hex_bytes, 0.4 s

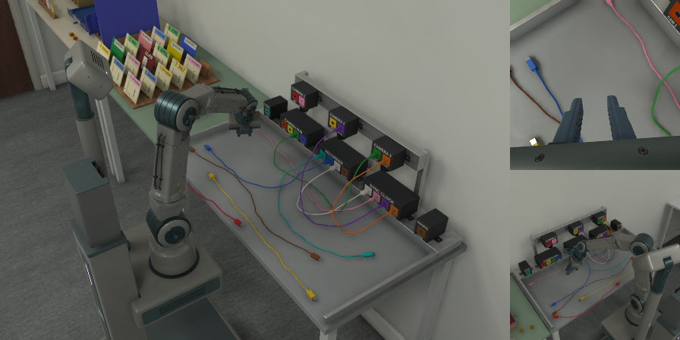R -63 1139 1679, -4 87 49, 100 0 7, 29. Base. Camera 1279, -1 62 79, 100 2 0

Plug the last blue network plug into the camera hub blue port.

8D45079DA9A77F6506BDA800800800
